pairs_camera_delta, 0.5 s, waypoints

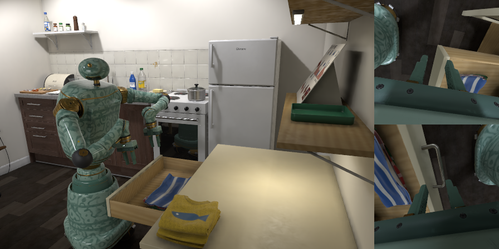R -312 210 1508, 20 96 20, -91 11 39, 36. L -203 133 1752, 18 96 21, 91 -9 -40, 36. Base. Camera 1392, -2 -96 -27

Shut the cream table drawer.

R: position x=-38 y=+49 z=+17 rotation rx=-7.6 ry=+5.9 rz=-20.2 grip=-3 | L: position x=-1 y=+0 z=+0 | base forward=+0 left=+0 turn_left=+0.0
